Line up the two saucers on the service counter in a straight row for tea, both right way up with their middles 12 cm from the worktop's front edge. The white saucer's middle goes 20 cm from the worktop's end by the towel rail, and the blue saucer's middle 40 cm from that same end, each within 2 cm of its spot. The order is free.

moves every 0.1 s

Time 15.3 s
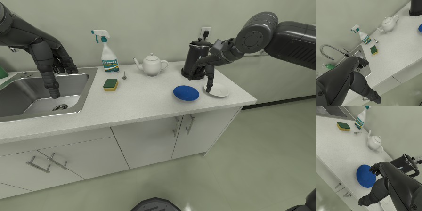C543 R545562351500600500455500589089t515495624i521599625m504599625r488599622l472599605e617523280 L440538312500600500522500402096t515512623i521394624m504394625r487393622l472396602e381519251

hold
hold
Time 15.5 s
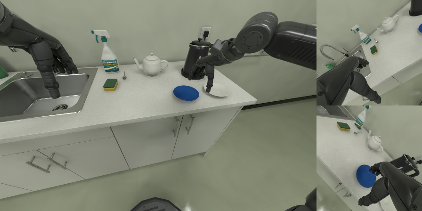C543 R545562351500600500455500589089t515495624i521599625m504599625r488599622l472599605e617523280 L440538312500600500522500402096t515512623i521394624m504394625r487393622l472396602e381519251

done
